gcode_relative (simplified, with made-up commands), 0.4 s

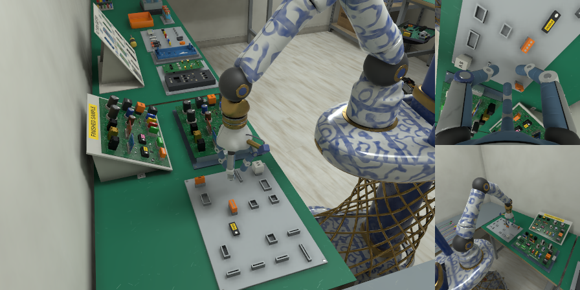R 509 143 96, 0 0 -100, 99 16 0, 34, tips 0 -26 147, 22 12 147, -21 12 146. Base. Camera 632 792 697, -10 -78 -62, -99 14 -2

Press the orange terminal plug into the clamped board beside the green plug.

G91 G1 X11.6 Y49.4 Z-28.0 A0.2 B0.2 C-0.6 S34.2
